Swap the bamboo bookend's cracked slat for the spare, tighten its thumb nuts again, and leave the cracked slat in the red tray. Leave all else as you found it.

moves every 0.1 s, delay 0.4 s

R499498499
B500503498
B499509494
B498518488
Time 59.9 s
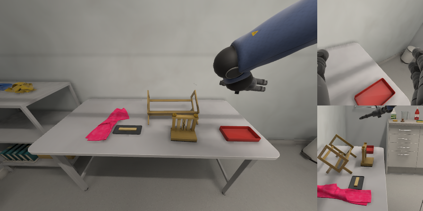C532 R610552383564533569576486436152t500408677i515590678m485590678e613445277

R496498499 B498527481
B497535475
B497543471
B497550466
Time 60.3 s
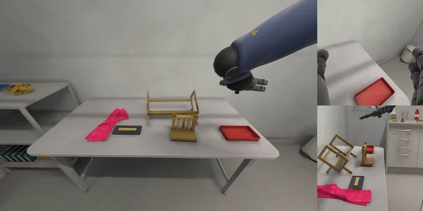C532 R610552384564533569576486437152t500408677i515590678m485590678e613445278

B496556461
B496561458
R498498499 B496565456
B496568455
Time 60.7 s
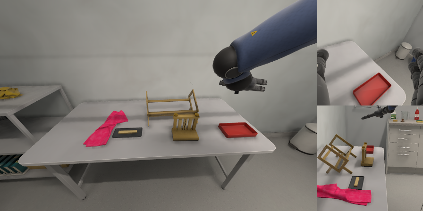C532 R610552384564533569576486437152t500408677i515590678m485590678e614445279

B496568454
B495568454
B495567454
B496564456
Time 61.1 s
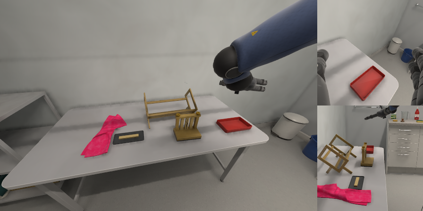C532 R610552384564533569576486437152t500408677i515590678m485590678e615445279

B497560459
B497555463
B496548467
B497541472
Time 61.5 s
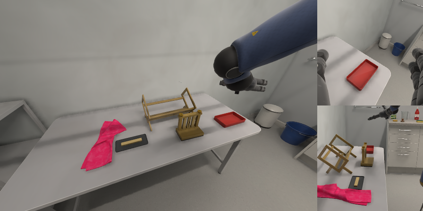C532 R610552384564533569576486437152t500408677i515590678m485590678e616446279

B498533478
B498525483
B498516489
hold
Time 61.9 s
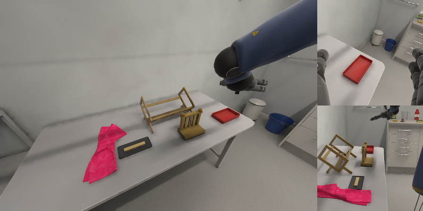C532 R611552384564533569576486437152t500408677i515590678m485590678e615446278

hold
hold
hold
hold
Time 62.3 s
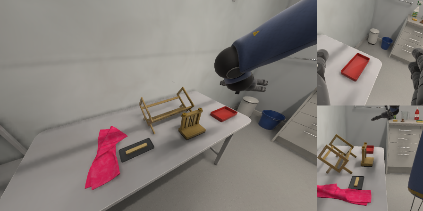C532 R611552383564533569576486437152t500408677i515590678m485590678e614446277

hold
hold
hold
R487501505508507518500t500507500i500493500m500493500e491492494
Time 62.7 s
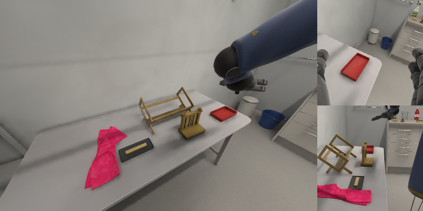C532 R610552384564533569576486437152t500408677i515590678m485590678e613446277

R476503511516514536500t500512500i500488500m500488500e498494491
R473503512518517542500t500511500i500489500m500489500e516505494
R478506511517519543500t500509499i500490499m500490499e529513497
R481508510515522542500t500507499i500489499m500489499e529516501
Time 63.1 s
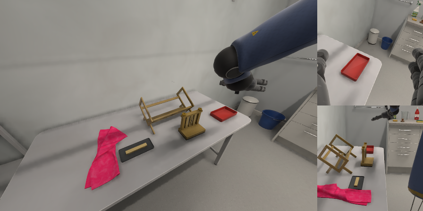C532 R610552384564535569576490435152t500409677i515590678m485590678e613445277

R482508509514524541500t500506500i500489500m500489500e528518503
R482507508513526540500t500506500i500488500m500488500e526518504
R483507508511528539500t500507500i500488500m500488500e524519506
R484507508510531537500t500508500i500488500m500488500e521520509
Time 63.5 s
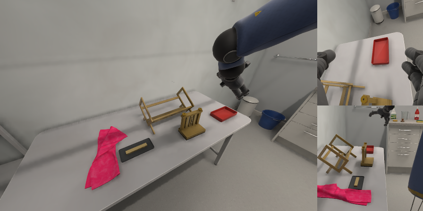C532 R600555389555554564541550424129t500423677i515574678m485574678e615445275

R485508508508533536500t500508500i500488500m500488500e519521512
R485509508506534534500t500509500i500488500m500488500e516521514
R485509508505536532500t500509500i500488500m500488500e514521516
R485510508503538530500t500510500i500488500m500488500e510522519
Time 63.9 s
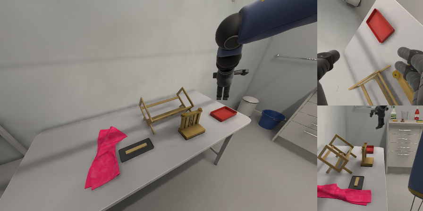C532 R592560393543571556471569434106t500431677i515560678m485560678e624452277

R486510508501539528500t500510500i500488500m500488500e509522520
R486511507500541526500t500510500i500488500m500488500e506523522
R486511507498542524500t500512500i500488500m500488500e498515520
R485513508496543522500t500512500i500488500m500488500e491510520
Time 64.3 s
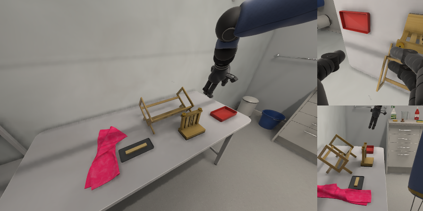C532 R585565397530585544414544473081t500442677i515545678m485545678e630460283

R485514508495543519500t500512500i500488500m500488500e493516524
R486517508493544517500t500512500i500488500m500488500e491516525
R488520507492545515500t500512500i500489500m500489500e489515524
R490523506491545512500t500512500i500495500m500495500e491520526
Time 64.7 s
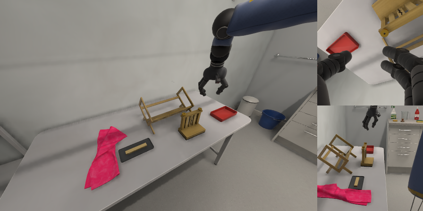C532 R579570400517595527406507534053t500455677i515531678m485531678e630467291

R492525504490542510500t500512500i500496500m500496500e490518524
R496516502494526506500t500509500i500499500m500499500e493510514
Rt500509497i500491497m500491497e499505505
Rt500503500i500499500m500499500
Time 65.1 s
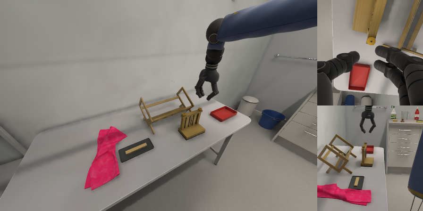C532 R574579403506599509449495586024t500470677i515517678m485517678e626473301

Rt500508497i500494498m500494498
Rt500517493i500489495m500489495
Rt500501500i500501500m500501500
R498499500t500494503i500507502m500507502
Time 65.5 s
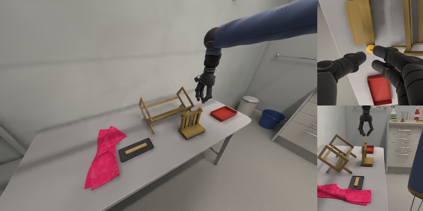C532 R572585403500600500479500598007t500482675i515512677m485512677e623477307

R497498499500500500500i500508503m500508503
hold
Rt500499501
hold
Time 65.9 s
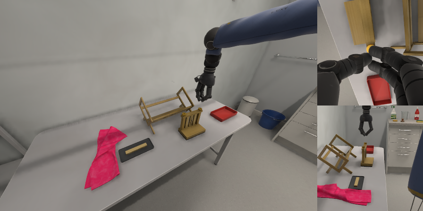C532 R572585403500600500479500598000t500490673i515508676m485508676e623477307

hold
R501511500
R503523500
R504528500
R503524500e504513508
R501514500e501508506
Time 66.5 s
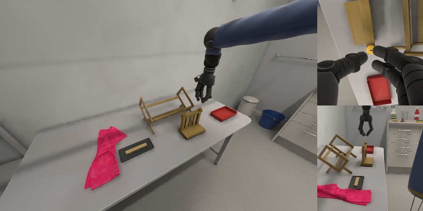C532 R572585403500600500479500598007t500484677i515514678m485514678e623477307

R499503499
hold
R499498499
hold
